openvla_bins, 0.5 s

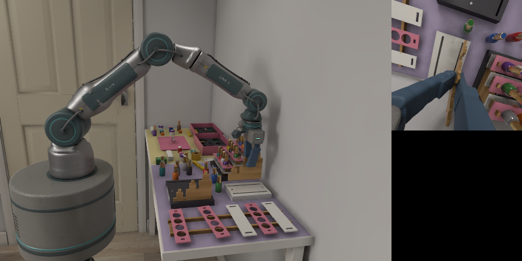R 202 130 1110, -3 96 28, -20 -28 94, 4. Base. Camera 1305, 3 -96 -28

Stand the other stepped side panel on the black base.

58 104 127 128 128 128 0 128 128 128
